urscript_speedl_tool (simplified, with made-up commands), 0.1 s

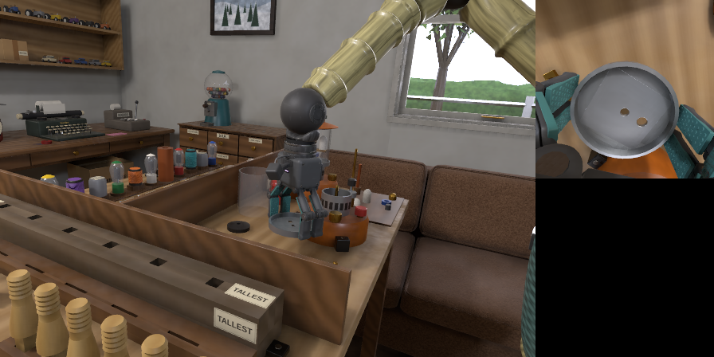R 69 283 678, 0 100 1, -50 -1 87, 103. Camera 358, 1 27 96, 100 -5 0

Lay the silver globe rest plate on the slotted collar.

speedl(in_tool([-0.222, 0.061, -0.128, 0.03, -0.01, -1.11]), a=5)
rq_move(42)
